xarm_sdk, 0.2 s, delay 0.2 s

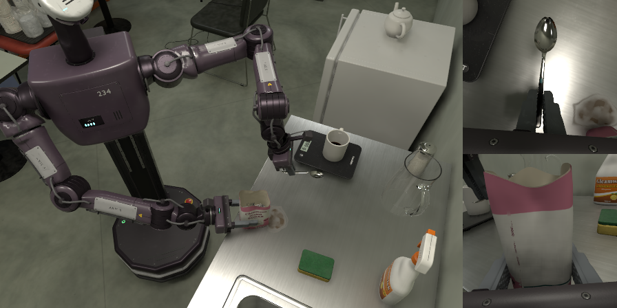R 462 363 56, 21 97 -12, 98 -21 0, 61. L 389 527 114, 17 31 -93, 88 -47 0, 7. Camera 939 171 1009, -60 17 -78, 32 95 -4
right.set_servo_cartesian([462.0, 362.5, 56.5, -179.1, -82.8, 76.9])
right.set_gripper_position(468)
left.set_servo_cartesian([388.5, 527.1, 114.2, 179.9, -20.9, 61.7])
left.set_gripper_position(55)

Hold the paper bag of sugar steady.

right.set_servo_cartesian([461.9, 363.1, 56.3, -177.9, -82.7, 75.6])
right.set_gripper_position(421)
left.set_servo_cartesian([391.4, 519.2, 130.5, 180.0, -19.4, 61.6])
left.set_gripper_position(0)
